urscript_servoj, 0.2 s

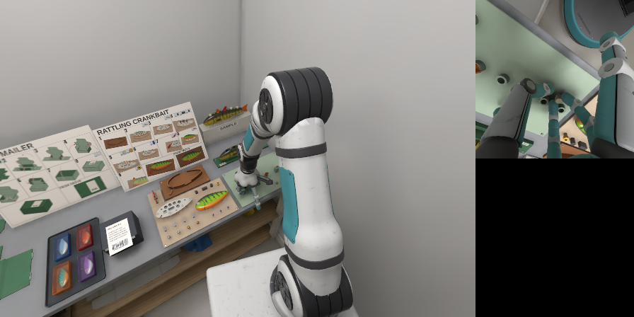R joints -1 32 122 0 26 -84, 496 5 18, 0 0 -100, 9 100 0, 20, tips 0 -16 145, 101 -33 139, 13 14 146, -13 14 146, -100 -33 140. Torso joints 699. Base. Camera 18 168 814, 63 -16 -76, -25 -97 0
servoj([-0.0105, 0.5604, 2.1229, -0.0016, 0.4559, -1.4734])
rq_move(223)
set_thumb([0.000, -0.016, 0.145])
set_index([0.101, -0.033, 0.139])
set_middle([0.013, 0.014, 0.146])
set_ring([-0.013, 0.014, 0.146])
set_little([-0.100, -0.033, 0.140])
set_torso([0.699])
set_base([0.000, 0.000, 0.0000])

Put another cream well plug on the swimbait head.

rq_move(246)
set_index([0.098, -0.032, 0.141])
set_middle([0.010, 0.014, 0.144])
set_ring([-0.009, 0.013, 0.145])
set_little([-0.104, -0.034, 0.136])
set_base([0.000, 0.000, -0.0002])
